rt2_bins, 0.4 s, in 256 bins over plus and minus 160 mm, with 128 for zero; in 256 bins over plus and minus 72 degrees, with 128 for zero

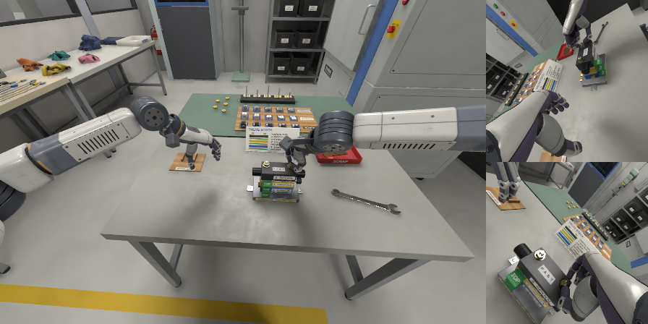R 552 -181 121, 1 0 -100, 98 19 0, 6, tips 17 31 107, 18 60 107, 7 44 70, -10 40 62, -21 40 56. L 576 102 129, 0 0 -100, -49 87 -1, 71, tips 15 -4 125, 21 -89 126, 4 -89 126, -12 -90 122, -28 -92 108. Base. Head -2 43. Camera 132 -4 533, 73 -3 -68, -4 -100 0

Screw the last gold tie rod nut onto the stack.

0 127 128 128 128 128 62 255 128 124 130 127 132 130 128 128 126 128 129 126 128 129 126 128 128 128 128 128 128 66 128 128 128 128 128 128 128 128 128 128 128 128 128 128 128 128 128 128 128 128
